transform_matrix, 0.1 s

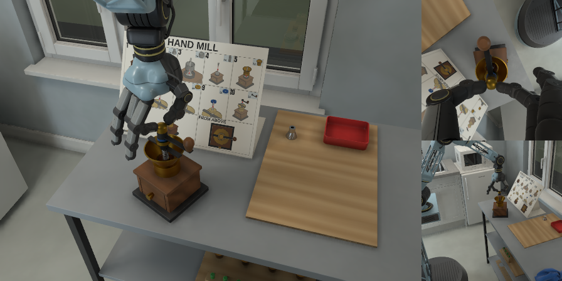R 695 2 224, 0 0 -100, -86 51 0, 17, tips 0 -22 158, 30 95 176, 0 18 161, -30 95 176. Base. Camera 107 -351 769, 70 28 -66, 35 -94 -3
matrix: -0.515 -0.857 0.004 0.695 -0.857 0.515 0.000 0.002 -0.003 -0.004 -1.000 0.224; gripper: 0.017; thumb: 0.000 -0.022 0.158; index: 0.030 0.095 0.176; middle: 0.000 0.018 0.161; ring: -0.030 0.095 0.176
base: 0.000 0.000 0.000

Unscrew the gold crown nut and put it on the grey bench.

matrix: -0.122 -0.993 0.004 0.694 -0.993 0.122 0.002 0.001 -0.002 -0.003 -1.000 0.224; gripper: 0.002; thumb: 0.000 -0.017 0.155; middle: 0.000 0.008 0.155
